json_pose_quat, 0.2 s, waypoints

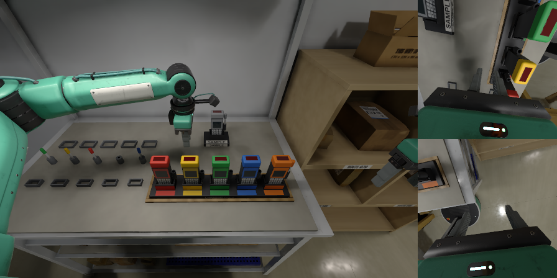R 403 -434 219, 0 -1 -100, 8 -100 1, 80. L 552 109 180, 0 1 -100, -100 -8 0, 24. Base. Camera 138 5 571, 74 5 -68, 7 -100 0
{"right": {"position": [0.403, -0.434, 0.219], "rotation": [0.004, 0.999, 0.038, 0.001], "gripper": 0.080}, "left": {"position": [0.552, 0.109, 0.180], "rotation": [0.004, -0.734, 0.680, 0.002], "gripper": 0.024}, "base": [0.000, 0.000, 0.000]}

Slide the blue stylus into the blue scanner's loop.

{"left": {"position": [0.560, 0.164, 0.168], "rotation": [0.005, -0.733, 0.680, 0.004]}}
